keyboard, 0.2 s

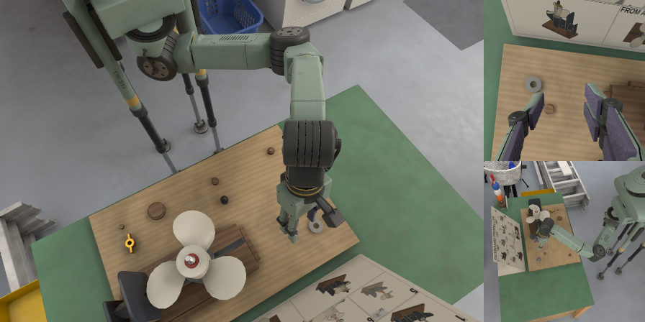R 113 594 127, 10 96 -26, -82 -7 -56, 52. Base. Camera 736, -2 91 42, 100 2 0

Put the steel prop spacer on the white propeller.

> d33 f30 w7 i5 q4 j2
